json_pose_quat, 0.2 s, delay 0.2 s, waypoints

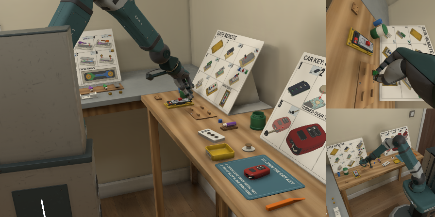R 390 -498 68, -17 -37 -91, 88 -48 3, 2, tips 14 34 125, 16 57 126, 6 44 68. Base. Camera -1026 -207 514, 94 -12 -32, -15 -99 -7
{"arm": {"position": [0.390, -0.498, 0.068], "rotation": [0.118, 0.842, 0.498, -0.170], "gripper": 0.002, "thumb": [0.014, 0.034, 0.125], "index": [0.016, 0.057, 0.126], "middle": [0.006, 0.044, 0.068]}, "base": [0.000, 0.000, 0.000]}

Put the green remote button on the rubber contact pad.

{"arm": {"position": [0.434, -0.495, 0.068], "rotation": [0.127, 0.826, 0.523, -0.166], "gripper": 0.000, "thumb": [0.015, 0.042, 0.123], "index": [0.017, 0.051, 0.124], "middle": [0.006, 0.044, 0.067]}}
